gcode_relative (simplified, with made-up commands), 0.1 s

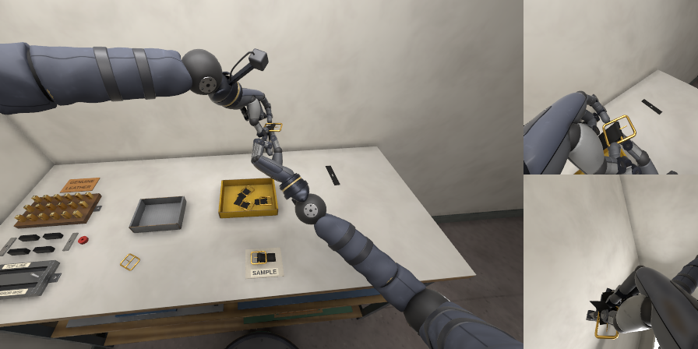R 581 -15 308, 83 -1 56, 4 100 -4, 0, tips 14 38 125, 17 51 125, 7 44 68, -10 41 61, -22 40 55. L 589 -18 319, -12 -45 -88, -97 24 1, 21, tips 17 -21 107, 17 -70 108, 6 -45 63, -10 -43 57, -22 -42 51. Base. Head 0 46. Camera 131 0 621, 69 0 -72, 0 -100 0

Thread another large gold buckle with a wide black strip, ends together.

T1 G91 G1 X-1.0 Y-0.9 Z-1.8 A0.0 B0.0 C0.0 S10.2
T1 M100 (thumb) -0.1 -4.7 -0.9
T1 M100 (index) -1.0 6.5 -0.2
T1 M100 (middle) -1.0 -0.1 1.5
T2 G91 G1 X0.0 Y0.0 Z0.0 A0.0 B0.0 C0.0 S6.0
